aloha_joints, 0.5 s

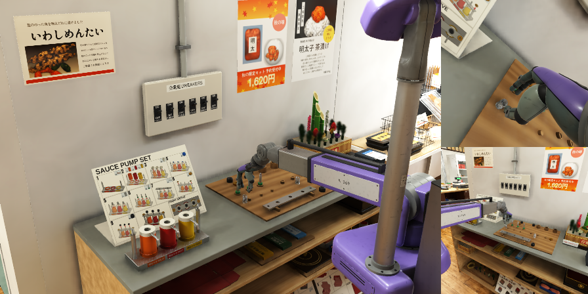R joints -15 86 135 1 -48 -2, 747 204 81, 0 0 -100, 96 28 0, 35, tips 15 22 122, 24 72 123, 6 72 123, -9 32 78, -19 32 71. Torso joints 630. Base. Camera -790 948 925, 86 -35 -36, -38 -92 0
[-0.258, 1.492, 0.135, 0.025, -0.842, -0.035, 0.38, 0.015, 0.022, 0.122, 0.024, 0.072, 0.123, 0.006, 0.072, 0.123, -0.009, 0.032, 0.078, -0.019, 0.032, 0.071, 0.630, 0.000, 0.000, 0.000]

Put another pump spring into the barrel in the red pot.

[-0.258, 1.429, 0.138, 0.026, -0.779, -0.037, 0.38, 0.015, 0.023, 0.122, 0.024, 0.072, 0.123, 0.006, 0.072, 0.123, -0.009, 0.032, 0.078, -0.017, 0.032, 0.071, 0.630, 0.000, 0.000, 0.000]
